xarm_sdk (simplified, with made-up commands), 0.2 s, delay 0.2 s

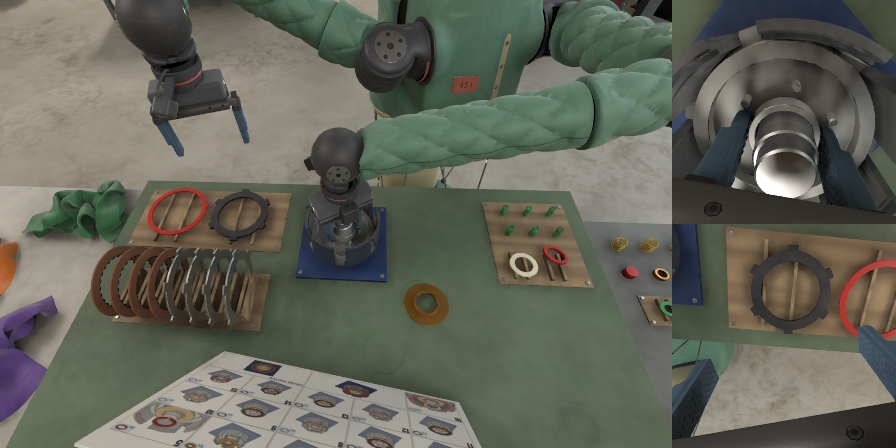R 326 -665 231, 0 0 -100, 0 -100 0, 110. L 459 -458 53, 0 0 -100, -20 98 0, 51. Camera 838 -536 629, -56 10 -82, 24 97 -5
right.set_servo_cartesian([325.8, -665.2, 231.1, -179.9, 0.1, 0.0])
right.set_gripper_position(850)
left.set_servo_cartesian([458.7, -457.6, 53.2, 179.9, -0.3, -168.3])
left.set_gripper_position(391)

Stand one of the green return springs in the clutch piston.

right.set_servo_cartesian([325.9, -665.9, 230.8, -179.9, 0.1, 0.0])
left.set_servo_cartesian([458.5, -457.8, 62.6, 179.8, -0.3, -168.3])
left.set_gripper_position(476)
